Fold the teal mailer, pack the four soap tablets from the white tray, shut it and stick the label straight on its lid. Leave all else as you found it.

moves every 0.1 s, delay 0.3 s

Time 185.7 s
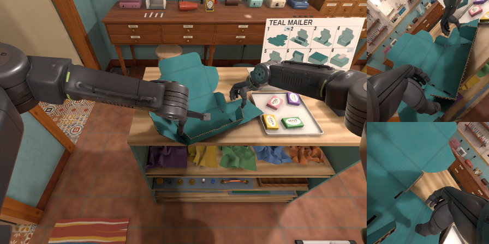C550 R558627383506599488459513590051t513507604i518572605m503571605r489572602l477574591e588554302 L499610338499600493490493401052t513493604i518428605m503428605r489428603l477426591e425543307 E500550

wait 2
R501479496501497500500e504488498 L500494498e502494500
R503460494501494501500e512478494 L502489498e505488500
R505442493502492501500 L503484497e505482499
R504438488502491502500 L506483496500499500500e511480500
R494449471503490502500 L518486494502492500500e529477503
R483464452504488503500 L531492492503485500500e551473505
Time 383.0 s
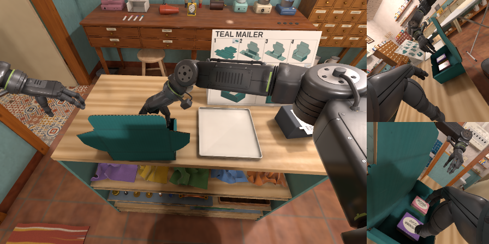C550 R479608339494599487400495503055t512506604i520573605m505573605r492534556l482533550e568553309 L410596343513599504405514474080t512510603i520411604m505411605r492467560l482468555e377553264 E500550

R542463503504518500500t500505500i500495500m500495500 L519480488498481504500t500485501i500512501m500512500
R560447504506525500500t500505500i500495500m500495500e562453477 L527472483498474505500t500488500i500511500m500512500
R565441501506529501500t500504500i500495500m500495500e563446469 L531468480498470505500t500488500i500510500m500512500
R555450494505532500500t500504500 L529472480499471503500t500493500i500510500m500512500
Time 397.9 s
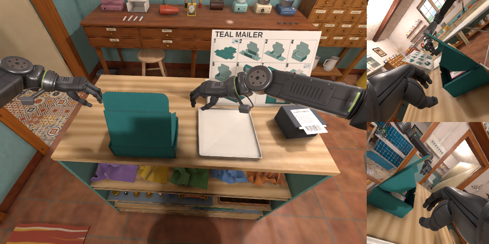C550 R514602353464593511411462527021t512522604i520556605m506556605r492534555l482533550e603558292 L424602357537593507409537482038t512486606i520433606m505438606r491467558l482468551e387563279 E500550

Lt501510491r500459490l495450488
Lm500494496l499478486
Ll500492492
R498504496501497503500 L502490494500495501500m500500499
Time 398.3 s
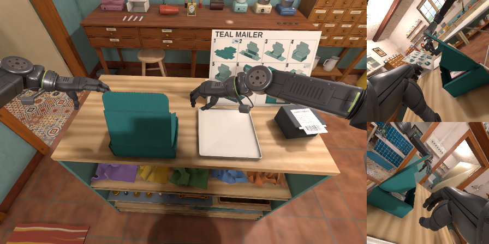C550 R514602353464593511411462527021t512522604i520556605m506556605r492534555l482533550e603558292 L424602357537593507409537482080t512529591i518391591m503392594r489396592l474408582e387563279 E500550

R492514490502493507500 L505472486499485503500
R487523484503489512500 L507454477499475504500
R484530480503487514500 L510442470498469505500
R484528482503488513500 L516444468498466505500
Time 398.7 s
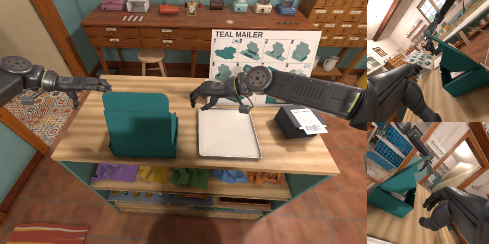C550 R513603352463592511412461526021t512522604i520556605m506556605r492534555l482533550e603558292 L424601357536593508409537480080t513531589i518390590m503389591r489389588l474395570e386563279 E500550

R484523488502492509500 L525453468497465504500
R485517494 L534464469497464503500
R485512498e488510506 L540471470498464502500
R485510500e489505507 L543473470498464501500
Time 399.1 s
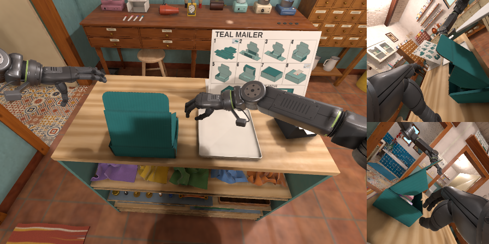C550 R508611347450586508415450514021t512522604i520556605m506557605r492534555l482533550e601571291 L427586350526595515418530452080t513531589i518390590m503390591r489389588l474395570e377556264 E500550

R485509500 L543474470498465501500
R488508499 L549480473498465501500e507488521
R492508499 L558490477498466501500
R496507499 L569500481499467500500
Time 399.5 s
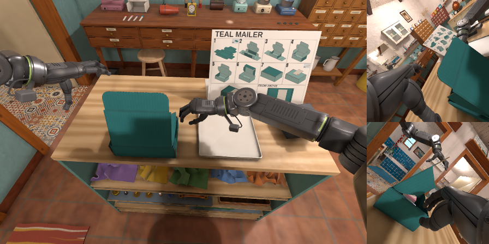C550 R503615347448585507416447512021t512522604i520556605m506557605r492534555l482533550e598576291 L438577341515597520440525424080t513531589i518390590m503390591r489389588l474395570e374551255 E500550

R499507500 L576505483499468500500e547477584
R501506500 L579507483500469499500e564443584
R501506499 L576508483500471500500e586406572
R501504498 L564507485500473501500e595395551
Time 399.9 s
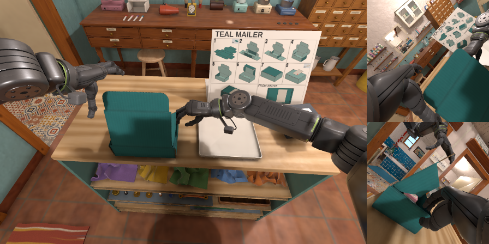C550 R500617347448585507416447512021t512522604i520556605m506557605r492534555l482533550e595578293 L455575334506598520470521407080t513531589i518390590m503390591r489389588l474395570e377548265 E500550

R501502498 L540505489501480502500e575419527
L519502494e545455511
Le519481503
R498500499
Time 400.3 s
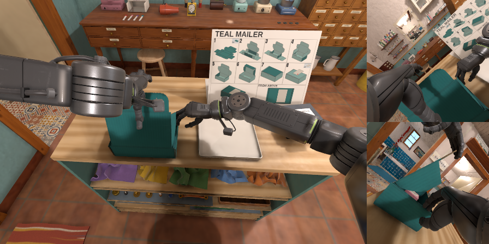C550 R500619347448585507416447512021t512522604i520556605m506557605r492534555l482533550e594579292 L478577328501598520498520402080t513531589i518390590m503390591r489389588l474395570e399527288 E500550

hold
hold
L501499499
R500499499 L501500499
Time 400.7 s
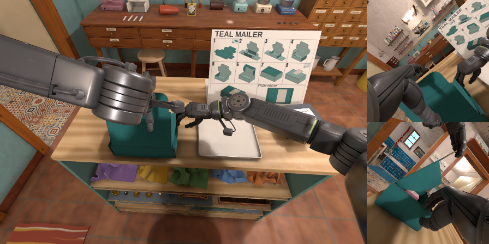C550 R500619347448585507416447512021t512522604i520556605m506557605r492534555l482533550e595579292 L480578328498598521506521402080t513531589i518390590m503390591r489389588l474395570e410515291 E500550

R497497500 L500505499e501500501
R495497500 L499510499e503500502
R495502500 L499512499e505497501
R497508499 L499512499e506496501
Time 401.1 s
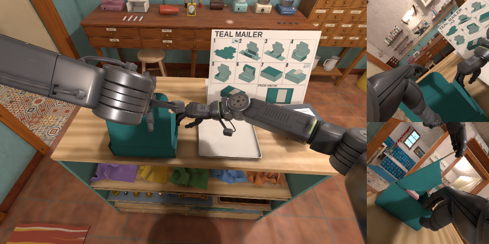C550 R500619347448585507416447512021t512522604i520556605m506557605r492534555l482533550e594579292 L480578328498598521505521402080t513531589i518390590m503390591r489389588l474395570e410515291 E500550

R498509499 L500511500e507494501
L500510504e508494501
L500512514e509496503
R499506499m499498501 L499516524499501500500e507503506
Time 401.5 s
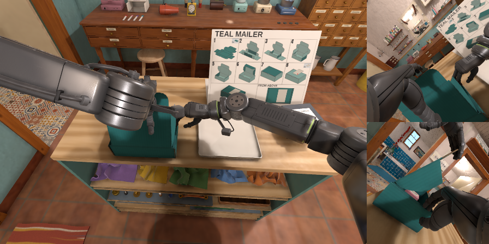C550 R499619347447585508416447512022t512522604i520556605m506557605r492534555l482533550e593579293 L480581328499598521505521402080t513531589i518390590m503390591r489389588l474395570e412514292 E500550

Rm499497501 L499523534499503500500e503514511
L498526536498505500500e497523512
Rm499496500 L497521528499505500500
Ri500498499
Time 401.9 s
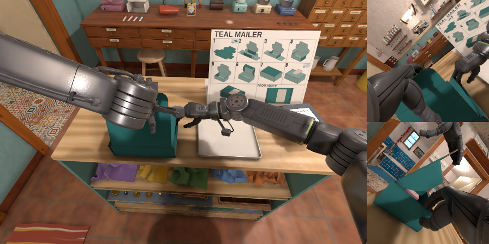C550 R499620348447584508416446511023t512522604i520557606m506558605r492534555l482533550e593580293 L480585333498598520505521402080t513531589i518390590m503390591r489389588l474395570e414513293 E500550

Ri500497499
Rm500495501
hold
hold
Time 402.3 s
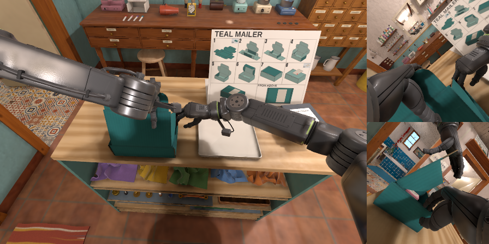C550 R499620347447584508417446511022t512522604i520557605m505558605r492534555l482533550e593580293 L480591341499598519500519402080t513531589i518390590m503390591r489389588l474395570e414519296 E500550

Rm500495501
hold
Rm499494500 L499500501
Ri500499500
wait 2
Ri500499501 L499490481501497499500
Ri500500501m500494500 L499483465501495499500e505476489
L498486464502495500500e508474490
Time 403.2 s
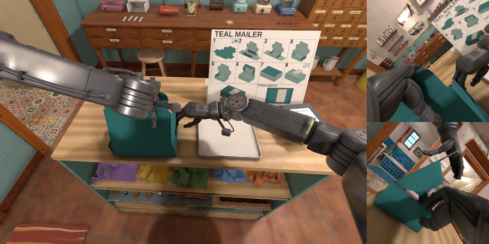C550 R499619348447584508417446511021t512522604i520555605m505557606r492534555l482533550e593580293 L480591342499598519500519402080t513531589i518390590m503390591r489389588l474395570e413519296 E500550

Rm500493499 L499495476
Ri499500500 L499502489
L499504498
L499507508
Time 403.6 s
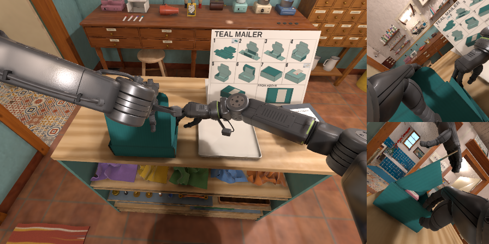C550 R499620348447584508417446511021t512522604i520555606m505557606r492534555l482533550e593580293 L480588334500598521504521402080t513531589i518390590m503390591r489389588l474395570e414515294 E500550

Ri500500499 L500512518
Rm499493498 L500517527498502499500
L499521531497504499500
L498524531495505499500
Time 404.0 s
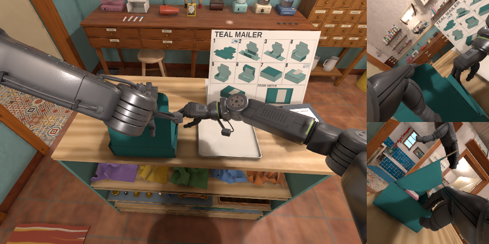C550 R499620348446584508417446511021t512522604i519556606m505557606r492534555l482533550e593580293 L480589332498598521505521402080t513531589i518390590m503390591r489389588l474394569e416514294 E500550

Rm500493499 L498524528493506499500i500501500l501502503
L498518520
Ri501501501 L499512512
Rm500493500 L499506505
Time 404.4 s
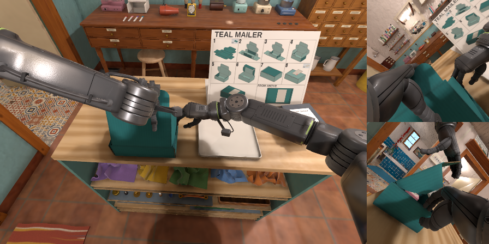C550 R499620348447584508417446511021t512522604i519556605m505557605r492534555l482533550e593581293 L480593340499598520503520402080t513531589i518389590m503390591r489389588l474393568e416518297 E500550

hold
hold
hold
L499511503492502500500e496512503
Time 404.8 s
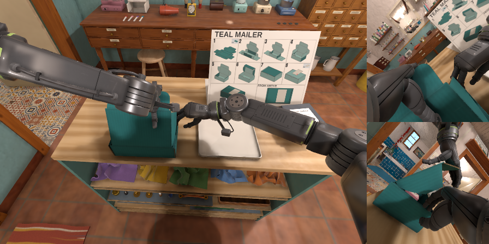C550 R499620348447584508417446511021t512522604i520556606m505557605r492534555l482533550e593580293 L480598345499599515498515401080t513531589i518390590m503390591r489389588l474395570e415521298 E500550

L498519506485504500500e494519505
L498528506479505500500e496522507
Rm500492499 L497532503476506500500
L496533501477505500500
Rm500495499 L496533500479505500500
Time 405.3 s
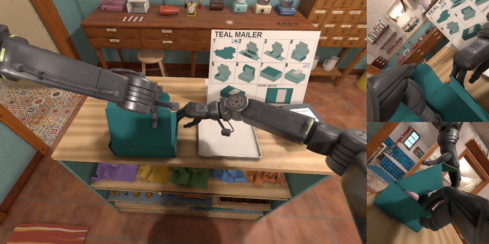C550 R499620348447584508417446511022t512522604i520557606m505557605r492534555l482533550e593580294 L480600346499600510497509400080t513531589i518390590m503390591r489389588l474395570e415523299 E500550

L496533501481504501500
Ri500500499m500496499 L495533501482503501500l500501501
R499504506499500500500 L499504507499500500500
Rm501497499
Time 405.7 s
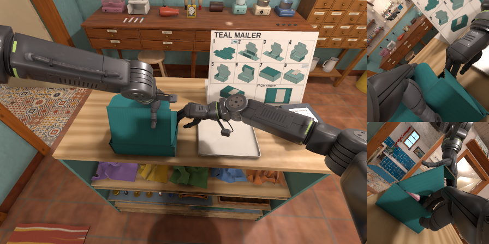C550 R499620349447584509416446511020t512522604i520556606m505554605r492534555l482533550e592581296 L480604346498599487491487401080t513532589i518390589m503389591r489389588l474394569e415526303 E500550

Li500500501l500500499
L499505505t498499500
Ri499500500 Ll501499498
Lt497499500
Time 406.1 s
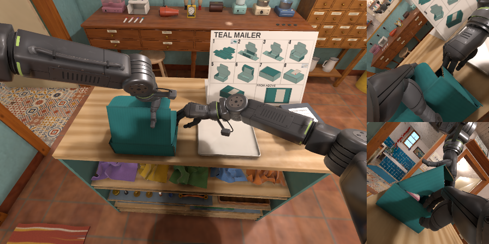C550 R499620349446584508417446511020t512522604i520556605m506555605r492534555l482533550e592581296 L479603346497598481490481402080t514532589i518390589m503389591r489389588l474396571e415526302 E500550

Rm499498499 L498504502500500500500
Rm499498500 L497487501504500499500t497499501l500499498
R499502502 L495467499509501498500t497499501l500499497
R499494502500501499500i500499500m499498500 L490443497516503496500t497499501i500501500e474474473
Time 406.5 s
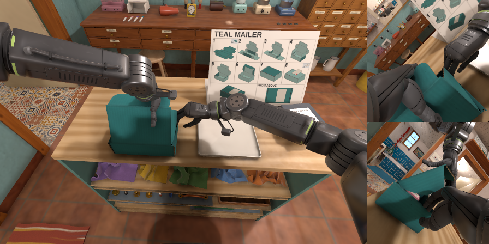C550 R499619348446584508417446511021t512522604i519557605m506555605r492534555l482533550e593581294 L480603345498599483490483402080t514532588i518389590m503389591r489389588l474396571e415526301 E500550

R501485500 L481429494522507496500e462473462
R508480498 L461439495522517495500t501500500l500498498e441490449
R516479497m500502500 L441459498520527494500e424520438
R521482497 L424477502517534494500l500499499e418545430
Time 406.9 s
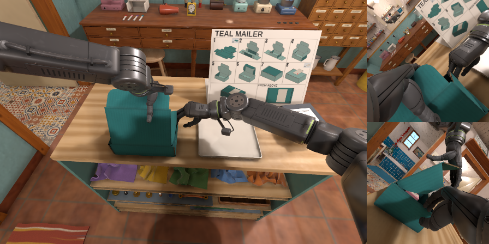C550 R499619348447584508417446512020t512522604i519556605m505554605r492534555l482533550e593580292 L478593344500600493488493401080t511531589i518390590m503389591r489389588l475396571e411522295 E500550

R523484497500501501500 L417489505515537493500e426560428
R518484492501503504500 L422500506515535491500t501501500
R513483486501505508500 L432509507515531490500
R509482480502506512500 L440516507515528488500
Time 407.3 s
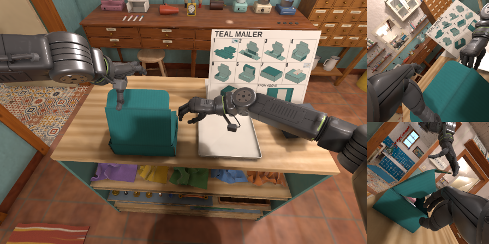C550 R503613348447585509416447512021t512522604i519556605m505555605r492534555l482533550e597576292 L462580345507599513462515409080t512531589i518390590m503389591r489389588l474394569e391523279 E500550

R507482478502507513500 L443519508515526488500
R505482477503507514500 L444522509515525487500
R504483478503507514500 L446522508514524487500
R502488484 L458523503513521486500
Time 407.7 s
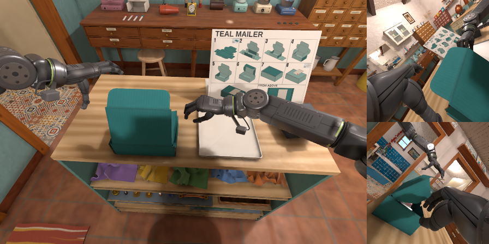C550 R508608344441580513421440515021t512522604i519556605m505556605r492534555l482533550e603576287 L442582347524595521437531429080t513531589i518390590m503389591r489389588l474395569e376540261 E500550

R502493490e504513486 L471523496512518486500e501524504
R501497495500501503500e500508494 L482525491510515487500e502531502
L486529488509514487500e504541501
L486533485508514487500e507550501
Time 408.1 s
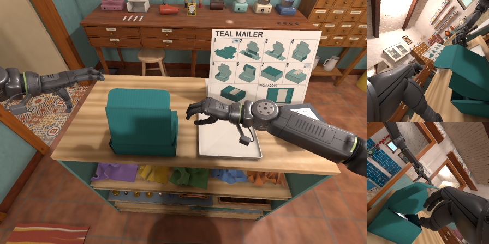C550 R508603339433572519430431519021t512522604i519556605m505556605r492534555l482533550e609580279 L428588349539589524428546449080t513531589i518390590m503389591r489389588l474395569e374550258 E500550

L486533484506512487500e508547502
L489525487504508490500e507536501
hold
hold
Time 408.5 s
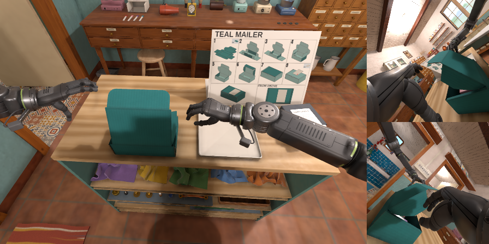C550 R508603338432571519432429519021t512523604i519556605m505556605r492534555l482533550e609582277 L422598346557578525428562468080t513531589i518390590m503390591r489389588l474395569e375561259 E500550

hold
hold
hold
hold
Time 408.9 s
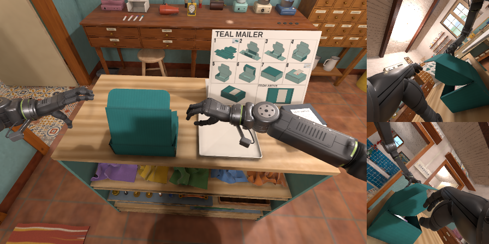C550 R508602338432571519432429519021t512523604i519556605m505556605r492534555l482533550e609582277 L420602344564573524432568473080t513531589i518390590m503390591r489389588l474395569e377569258 E500550

hold
L501499498
R500500498
L502499498
hold
R500499499
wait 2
R498500501t501498500i501502500m500502500 L504502497t500499501i500501501m500501501r500502501l500501502
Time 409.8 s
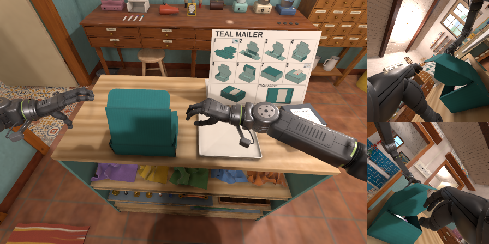C550 R508603337432571519432429519021t512522604i519556605m505556605r492534555l482533550e609582277 L421602344564574523432568473080t513531589i518390590m503390591r489389588l474395569e377569258 E500550

R496501503t501493500i501507500m500507500 L507505496t500494505i500506505m500507505r500507506l502506506
R494501504500499500500 L511507495t500489508i500511509m500512509r500512509l502510510
R493501505 L513508495t500489508i500511509m500511509r500512509l502509509
R491500503 L517506496i500512508m500511508r500513508l501508507
R490500502 L522503496t500496502i500514507m500512506r500513506l500509507e502509498
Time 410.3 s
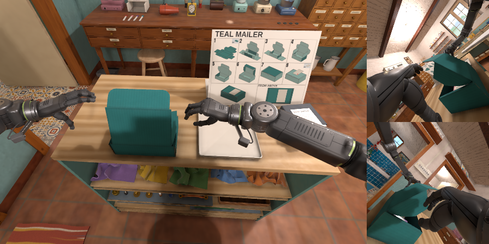C550 R507603338432571519432429519029t513518604i520561605m505560605r492534555l482533550e608582278 L422603343564574523431568473080t513528593i518394593m503394594r489393592l475399574e377569258 E500550

R489500501 L526501497t500496502i500515505m500513504r500513503l500510507e503512498
R488499500 L528500497t500494503i500512503m500512502r500511501l500509506e504515498
R486499500 L526499498t500492504i500508501m500510501r500512500l501508504
R484499499 L523499498t500493503i500510500m500512500r500512500l500508503
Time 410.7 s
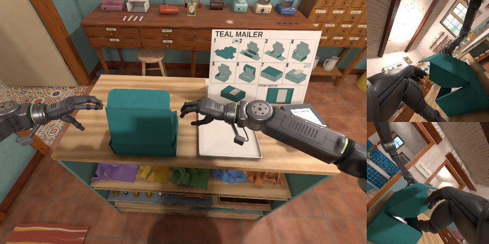C550 R505603339432571519432429519034t513516604i520563605m505563605r492534555l482533550e606583280 L426605342564574523431568473080t513519599i518408603m503407603r489408601l476409583e377570257 E500550

R485499499 L518499498t500491503i500511500m500512500r500512500l500508503
R488500499 L514499498501499500500t500490502i500511500m500512500r500512500l500509502e503509501
R493501501 L509500499t500491501i500510500m500510500r500505500l500509501e503510500
R497502502 L505502501t500489500i501505500m500505500r500505500e505512502
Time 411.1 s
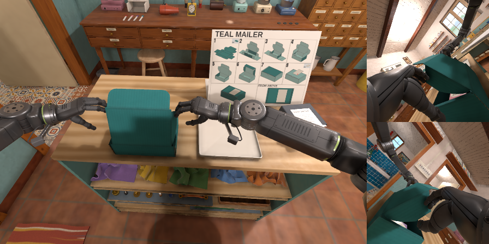C550 R500603340432571519432429519034t513516604i520563605m505563605r492534555l482533550e604583282 L434605342564574523431568473072t513510604i517425606m503424605r490426602l477422590e378574257 E500550

R499506506 L502506506500500500500t500491500i501503500m500504500l500505500e508515506
R500510511i499502501 L501511511t500491500m500502500r500502500e512520511
R501516514 L501516514t500491500e515524513
R501519516 L502520515t500498500i500502500m500501500e518527514
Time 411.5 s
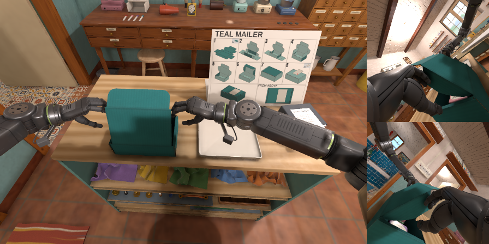C550 R497603340432571519432429519034t513516604i520562605m505563605r492534555l482533550e602583284 L437606342563574524432568473048t513496605i518436605m503435606r490435602l477432592e378576256 E500550

R501522515 L502522515t501483497i499510498m500505498e519527514
R501523513 L502523513t502467490i499518495m500510497
R501523511i501499499 L501523511t499499499i500496500m500498500
R501522508 L501522509t499511502
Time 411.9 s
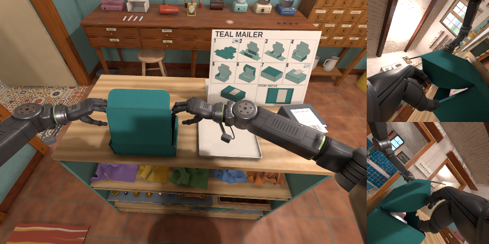C550 R498607344432571518432429519035t513516604i519564606m505563605r492534555l482533550e599587285 L437610346564573524432568473038t513489605i518438605m503437605r490436602l477434592e382583259 E500550

R501521506 L501520506
R501518503 L501518504
R501513502
L501506500t500501500
